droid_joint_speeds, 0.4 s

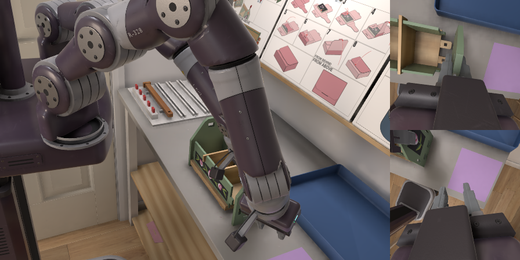R joints 50 45 3 108 -124 -37 44, 406 -428 183, 40 30 -87, 60 -80 0, 34. L joints -54 76 -6 61 149 -42 -97, 473 -240 118, 40 5 -92, 13 -99 0, 14. Torso joints 772. Base. Camera 54 -876 734, 30 79 -53, 95 -32 7

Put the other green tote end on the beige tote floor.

[0.00, 0.00, 0.00, 0.00, 0.00, 0.00, 0.00, 0.64, 0.02, -0.08, 0.04, 0.12, -0.05, 0.08, 0.05, 0.99, 0.000, 0.000, 0.000, 0.000]
